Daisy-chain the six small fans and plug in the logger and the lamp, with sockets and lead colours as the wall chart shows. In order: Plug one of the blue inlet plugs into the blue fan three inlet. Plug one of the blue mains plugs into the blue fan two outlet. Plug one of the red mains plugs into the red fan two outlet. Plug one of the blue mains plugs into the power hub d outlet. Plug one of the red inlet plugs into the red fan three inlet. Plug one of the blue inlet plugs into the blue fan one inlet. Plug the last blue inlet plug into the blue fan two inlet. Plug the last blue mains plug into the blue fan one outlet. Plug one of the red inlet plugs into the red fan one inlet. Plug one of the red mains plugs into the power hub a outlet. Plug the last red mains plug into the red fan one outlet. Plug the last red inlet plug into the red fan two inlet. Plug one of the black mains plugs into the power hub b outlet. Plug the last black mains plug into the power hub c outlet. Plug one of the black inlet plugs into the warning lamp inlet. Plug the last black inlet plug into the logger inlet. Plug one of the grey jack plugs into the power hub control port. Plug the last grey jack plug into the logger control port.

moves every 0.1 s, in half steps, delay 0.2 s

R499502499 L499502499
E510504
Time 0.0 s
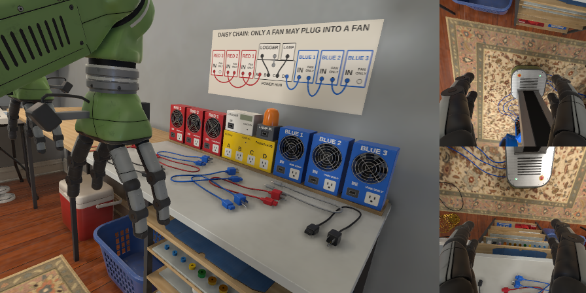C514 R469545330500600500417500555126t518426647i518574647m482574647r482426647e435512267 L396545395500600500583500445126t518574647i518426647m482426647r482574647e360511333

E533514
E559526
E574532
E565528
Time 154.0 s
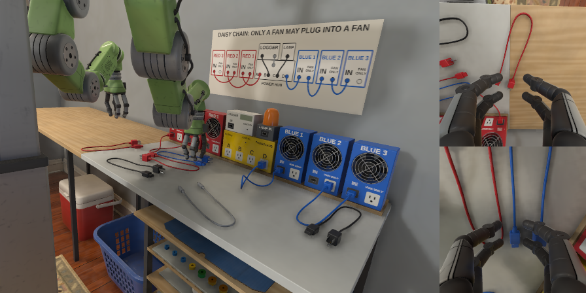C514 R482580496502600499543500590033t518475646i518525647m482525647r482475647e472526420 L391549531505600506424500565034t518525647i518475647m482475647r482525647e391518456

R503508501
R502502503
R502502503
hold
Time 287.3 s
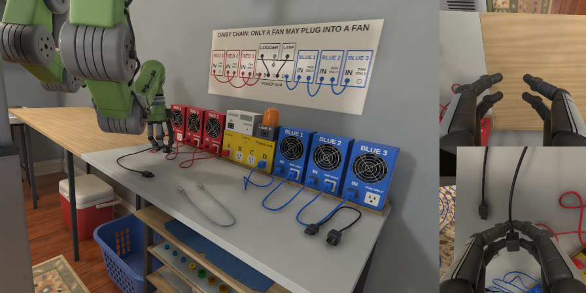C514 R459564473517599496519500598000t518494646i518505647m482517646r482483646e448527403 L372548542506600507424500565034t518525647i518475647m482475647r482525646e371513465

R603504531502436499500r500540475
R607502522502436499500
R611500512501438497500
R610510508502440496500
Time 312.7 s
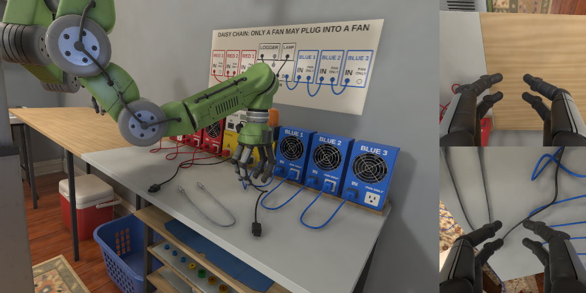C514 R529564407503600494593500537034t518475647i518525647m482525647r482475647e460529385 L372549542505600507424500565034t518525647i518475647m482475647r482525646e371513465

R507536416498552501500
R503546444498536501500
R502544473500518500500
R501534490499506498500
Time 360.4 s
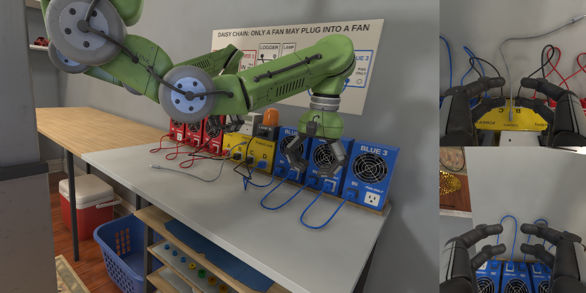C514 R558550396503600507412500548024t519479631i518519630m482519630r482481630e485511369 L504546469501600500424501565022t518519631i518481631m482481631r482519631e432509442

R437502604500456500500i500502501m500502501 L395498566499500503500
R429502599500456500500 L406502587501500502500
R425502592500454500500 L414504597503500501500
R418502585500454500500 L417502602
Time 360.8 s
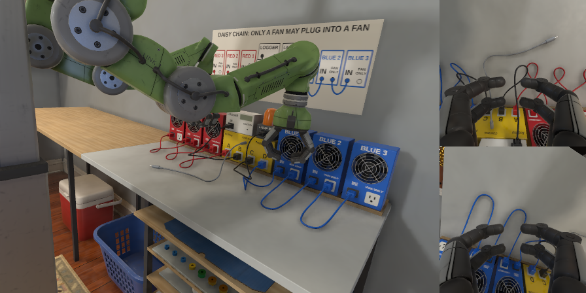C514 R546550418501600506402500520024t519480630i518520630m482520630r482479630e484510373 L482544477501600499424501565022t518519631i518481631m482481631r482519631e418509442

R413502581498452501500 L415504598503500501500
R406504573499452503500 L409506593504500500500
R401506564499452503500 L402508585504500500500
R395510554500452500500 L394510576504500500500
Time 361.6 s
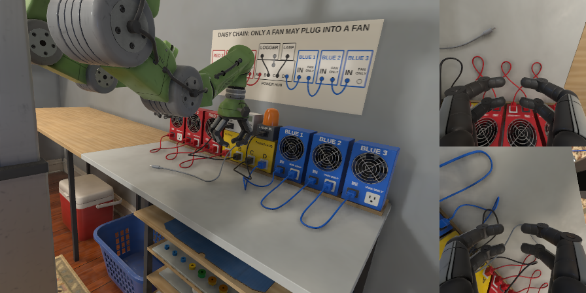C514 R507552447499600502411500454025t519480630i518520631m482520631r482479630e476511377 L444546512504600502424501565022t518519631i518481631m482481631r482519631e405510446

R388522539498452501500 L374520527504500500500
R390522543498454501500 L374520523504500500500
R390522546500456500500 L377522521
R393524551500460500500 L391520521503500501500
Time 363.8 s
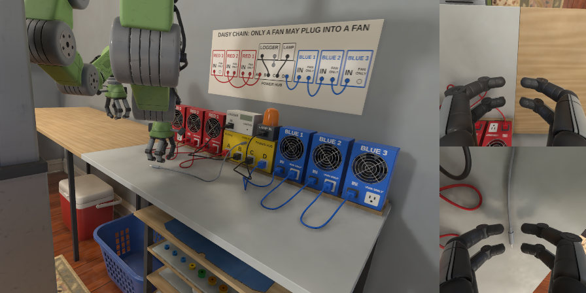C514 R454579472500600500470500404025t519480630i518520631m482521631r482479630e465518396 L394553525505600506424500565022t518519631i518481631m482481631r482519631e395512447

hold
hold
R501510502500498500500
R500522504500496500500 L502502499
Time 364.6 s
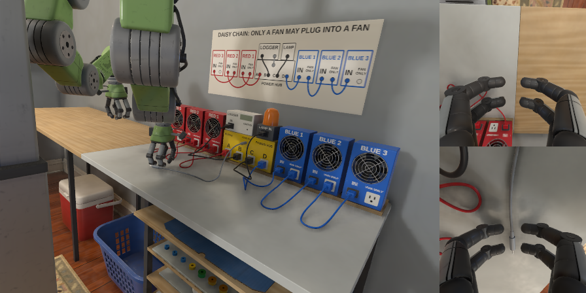C514 R455585473501600500474500403025t519480630i518520631m482521631r482479630e466519397 L395553525505600506424500565022t518519631i518481631m482481631r482519631e395512447

R499516498
R501510497
hold
hold
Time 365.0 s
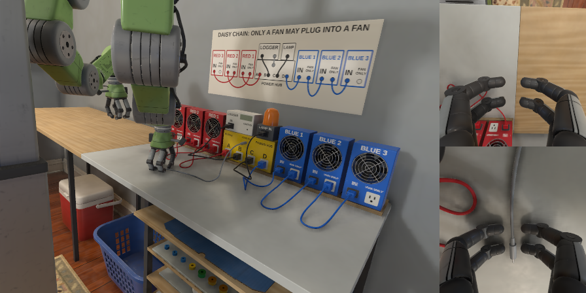C514 R454588473501600500474500403024t519480630i518520630m482520630r482479630e465520397 L395553525505600506424500565022t518519631i518481631m482481631r482519631e395512447

hold
Rt500505500i500495500m500495500r500505500
hold
Rt500505500
Rt500503500i500495500m500496500r500504500
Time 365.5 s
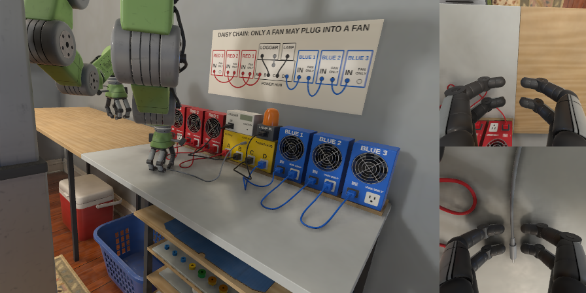C514 R455588474500600500474500403018t519483630i518517630m482517630r482482630e465520397 L395553525505600506424500565022t518519631i518481631m482481631r482519631e395512447

Ri500496500m500496500r500504500
Rt500502501i500496501m500496501r500504501
Rt500503501i500496501m500496501r500504501
Rt500504500i500496500m500499500r500504500
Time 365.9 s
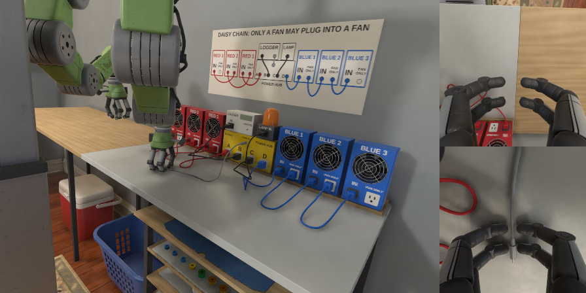C514 R455588474501600500474500403010t519486630i518513630m482513630r482487630e465520397 L395553525505600506424500565022t518519631i518481631m482481631r482519631e395512447

Rt500504500i500495500m500501500r500499500
Rt500504500i500495500
Rt500504500i500495500r500499500
Rt500504500i500495500
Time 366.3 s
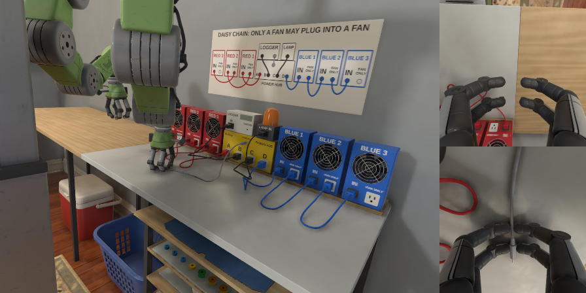C514 R455588474500600500474500403002t519490631i518508631m482513630r482487631e465520397 L395553525505600506424500565022t518519631i518481631m482481631r482519631e395512447

Rt500505499i500494499
Rt500502498i500496498m500497499r500503499
Rt500504496i500493495m500494497r500507497
hold
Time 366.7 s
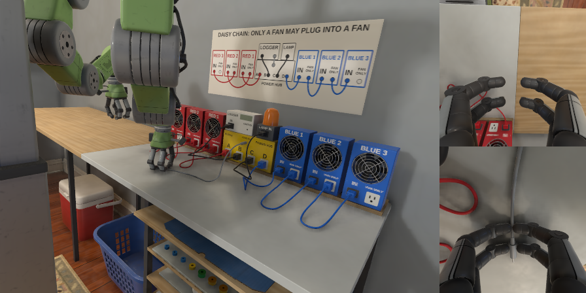C514 R455588474501600500474501403000t519491632i518508632m482513630r482487631e465520397 L395553525505600506424500565022t518519631i518481631m482481631r482519631e395512447

hold
Rt500504498i500494497
hold
hold
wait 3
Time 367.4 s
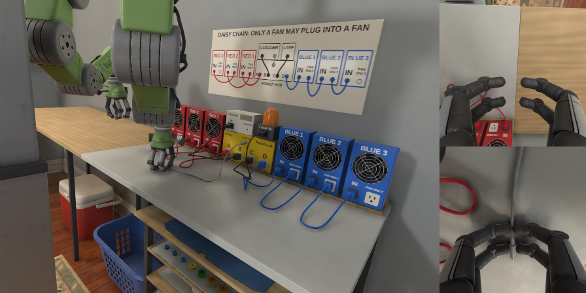C514 R455588474501600500474500403000t519491631i518507630m482512630r482488630e465520397 L395553525505600506424500565022t518519631i518481631m482481631r482519631e395512447

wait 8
R500494496500502500500
R501482495500506500500t500508495i500488493m500489495r500511494
R503464493501510502500t500514491i500480486m500481489r500519488
R506450491500516500500t500517487i500474480m500476483r500524483
R515432486500528500500t500517487i500474480r500524482 L500500496
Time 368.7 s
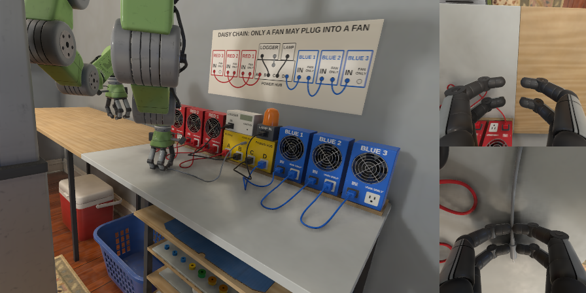C514 R455586473501600500472500404000t519492631i518507631m482511629r482489630e466519396 L395553525505600506424500565022t518519631i518481631m482481631r482519631e395512447

R523418479498542501500t500517487m500477483
R530412472498554501500r500524483
R537412468497562499500
R548418467497568499500
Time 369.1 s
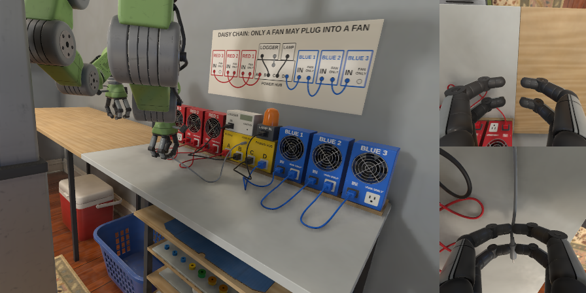C514 R458571470500600501451501413000t519493630i518506630m482510629r482489629e467516393 L395553525505600506424500565022t518519631i518481631m482481631r482519631e395512447

R553430468497572499500
R558446472497572499500
R557460475499572498500
R558470476499574498500
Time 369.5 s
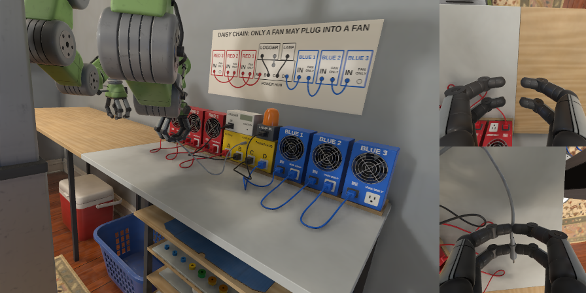C514 R468555464500600500416500446000t519493630i518506630m482510629r482489629e470513389 L395553525506600506424500565022t518519631i518481631m482481631r482519631e395512447

R558478479498574501500m500476483
R561482484498574501500
R564486489499572498500
R572490499499570498500
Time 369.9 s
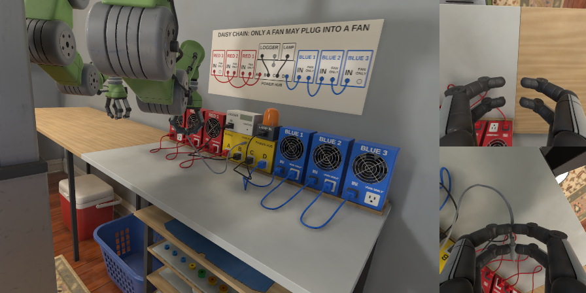C514 R480548460500600500400500494000t519493630i518506630m482510629r482489629e473512387 L395553525505600506424500565022t518519631i518481631m482481631r482519631e395512447

R579494511500566500500
R583500529500558500500
R583506548500546500500
R579512562499534498500
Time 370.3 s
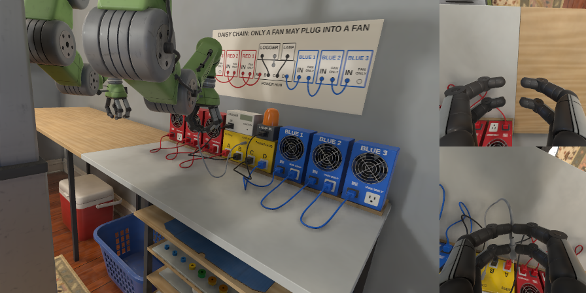C514 R495546461500600500409500542000t519493631i518506630m482510629r482489629e478511393 L395553525505600506424500565022t518519631i518481631m482481631r482519631e395512447

R575514569501524497500
R568514574502516499500r500525483
R563512569t500517486i500474479
R551510558503504498500
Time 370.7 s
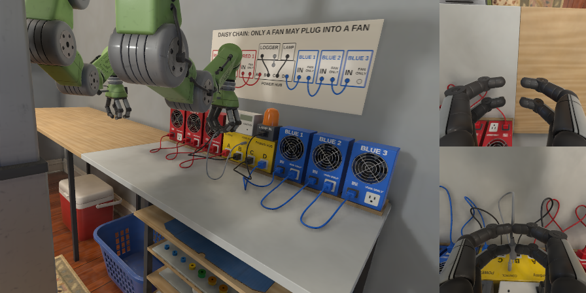C514 R511548474500600498422501562000t519493631i518506630m482510629r482489629e487510408 L395553525505600506424500565022t518519631i518481631m482481631r482519631e395512446

R539506544
R525504529503502498500
R516502518
R507504508
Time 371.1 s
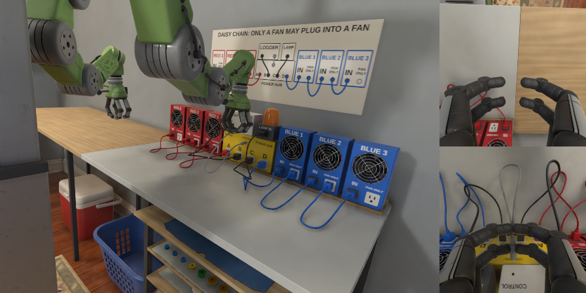C514 R521549486500600498424501565000t519493631i518507631m482510629r482489630e493506418 L395553525505600506424500565022t518519631i518481631m482481631r482519631e395512446

R502502503
hold
hold
hold
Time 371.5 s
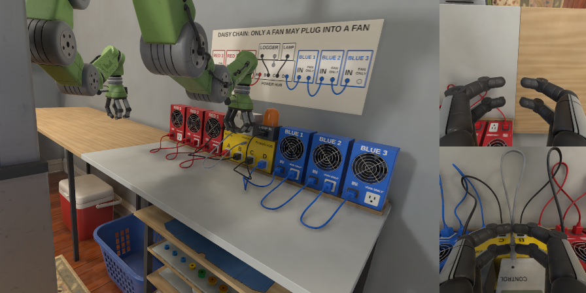C514 R522550488500600499424501565000t519493631i518507631m482510629r482489630e493506419 L395553525505600506424500565022t518519631i518481631m482481631r482519631e395512446

hold
hold
R501502497
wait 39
R504500500499502503500
R509500504498506504500
R511500507
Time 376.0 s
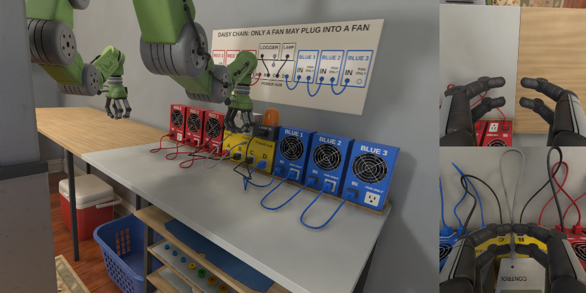C514 R522550488500600499424500565000t519493631i518507631m482510629r482489630e494506419 L395553525505600506424500565022t518519631i518481631m482481631r482519631e395512446

R510502508r500525482
R506502506
R505500504
R504500502
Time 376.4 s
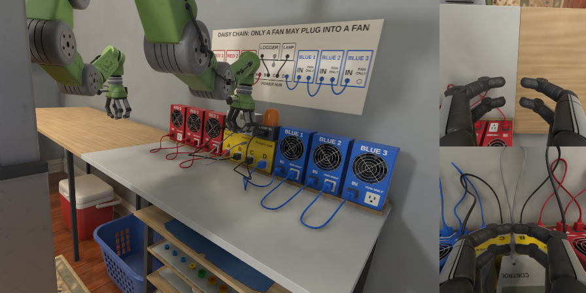C514 R524550490498600498426500567000t519493631i518507631m482510629r482489630e495503421 L395553525505600506424500565022t518519631i518481631m482481631r482519631e395512446

R504500502
hold
R503500501
hold
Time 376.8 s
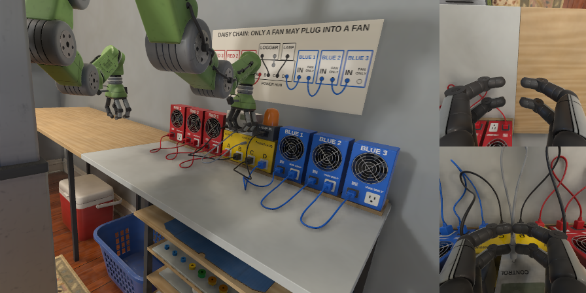C514 R525550491499600498426500567000t519493631i518507631m482510629r482489630e496503422 L395553525505600506424500565022t518519631i518481631m482481631r482519631e395512446

hold
R504500502
R508500505
R510500508
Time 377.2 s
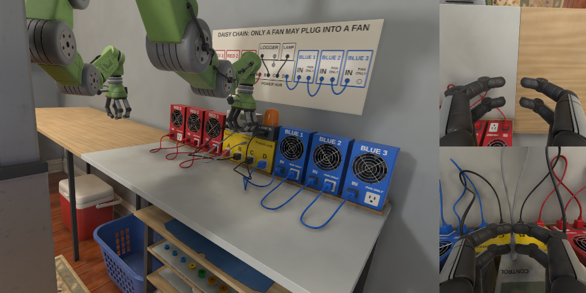C514 R525550491498600498426500567000t519493631i518507631m482510629r482489630e496502422 L395553525505600506424500565022t518519631i518481631m482481631r482519631e395512446

R511500510
R513500511
R513502511
hold
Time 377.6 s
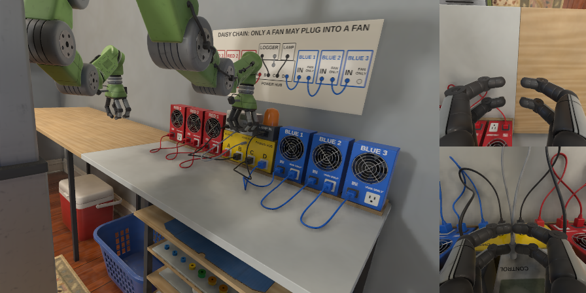C514 R526550492498600498426500567000t519493631i518507631m482510629r482489630e497501424 L395553525506600506424500565022t518519631i518481631m482481631r482519631e395512447

R510500508
hold
hold
R507500503
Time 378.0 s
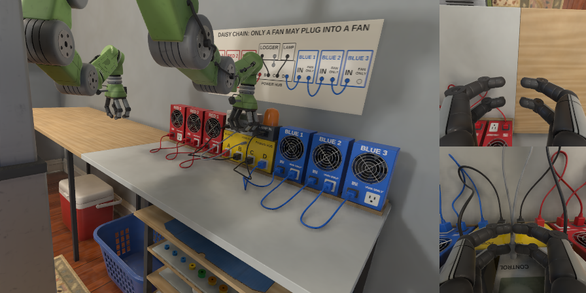C514 R527550493498600498426500567000t519493631i518507631m482510629r482489630e497500425 L395553524506600506424500565022t518519631i518481631m482481631r482519631e395512447

R502500499
R501500497t499518486
R500500496
hold
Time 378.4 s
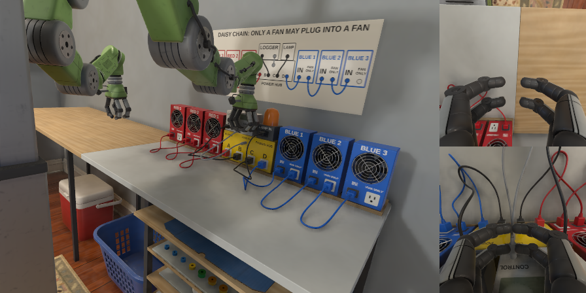C514 R526550493499600499426500567000t519493631i518507631m482510629r482489630e497501424 L395553525505600506424500565022t518519631i518481631m482481631r482519631e395512447

L500500496502500499500
hold
hold
L499502498
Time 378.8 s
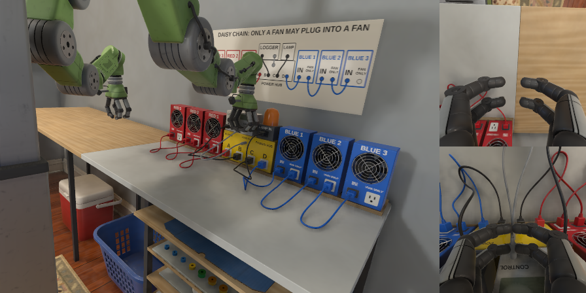C514 R526550493499600498426500567000t519493631i518507631m482510630r482489630e497501424 L395553525506600507424500565022t518519631i518481631m482481631r482519631e395513446

R502502499t500511490i500482485m500483488r500518488
Rt500499496i500498495m500497496r500504496
Rt500489500i500511499m500508500r500493500
Rt499488501i500513500m500509501r500491501
Rt499489502i500514502m500510502r500491502
Rt500496500i500507501m500505501r500495501
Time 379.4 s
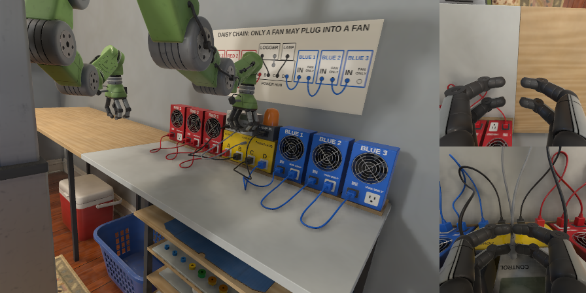C514 R527550493499600498426500567007t519487629i518510629m482513629r482487629e497501424 L395553525506600507424500565022t518519631i518481631m482481631r482519631e395513446

Ri500502501m500501501r500499501
R499500498t500501500i500499500r500501500
Rm500499500r500501500
hold
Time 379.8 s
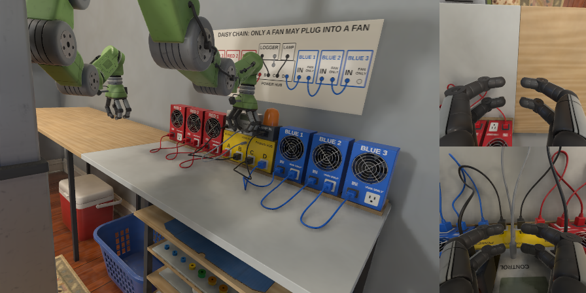C514 R527550493499600498426500567024t519480630i518520631m482520631r482480631e497501424 L395553525506600507424500565022t518519631i518481631m482481631r482519631e395513446

hold
hold
R500500496
R498490492
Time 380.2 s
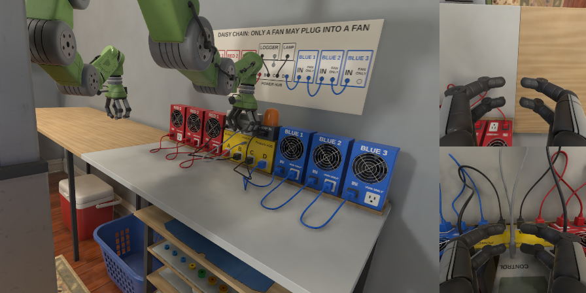C514 R527550493499600498426500567022t518481631i518519631m482519631r482481631e497501424 L395553525506600507424500565022t518519631i518481631m482481631r482519631e395513446

R493478485
R491460470
R494448452
R508454425500500500500
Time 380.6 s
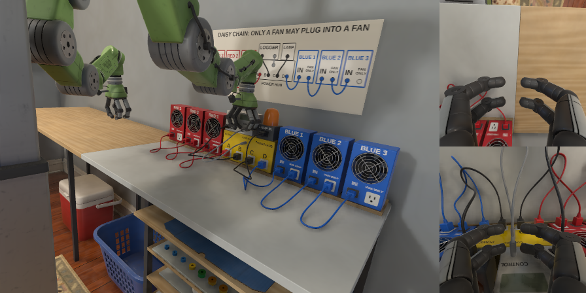C514 R526546491499600499426500567022t518481631i518519631m482519631r482481631e496501422 L395553525506600507424500565022t518519631i518481631m482481631r482519631e395513446

R524472401500500500500
R535490388500500500500
R541500386500500500500
R542506388499500498500
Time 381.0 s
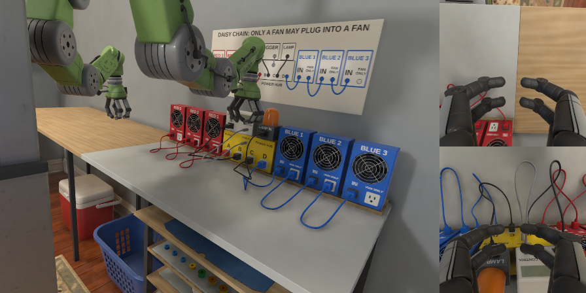C514 R528538476499600500426499567022t518481631i518519631m482519631r482481631e495503408 L395553525506600507424500565022t518519631i518481631m482481631r482519631e395513446

R543508390499498498500
R543508390499498498500
R544510387499500498500
R545510389501500497500
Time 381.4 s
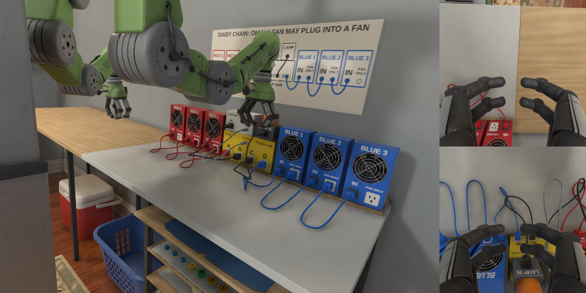C514 R537538453501600502425499566022t518481631i518519631m482519631r482481631e493506393 L395553525506600507424500565022t518519631i518481631m482481631r482519631e395513446

R545510389
R549514391501500497500
R551518392
R549524391501498497500
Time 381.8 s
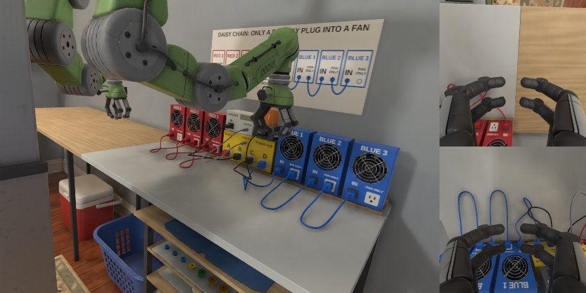C514 R546539431502600504425499566022t518481631i518519631m482519631r482481631e491508380 L395553525506600507424500565022t518519631i518481631m482481631r482519631e395513446

R544526391
R536530389501500497500
R532530390
R532534390501500497500
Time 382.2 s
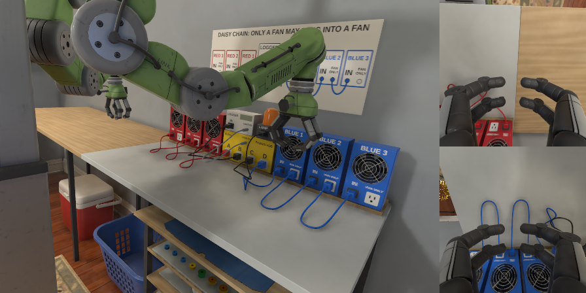C514 R556543409503600505424499566022t518481631i518519631m482519631r482481631e489512372 L395553525506600507424500565022t518519631i518481631m482481631r482519631e395513446

R533534392
R533532403
R529526417498500497500
R522520440
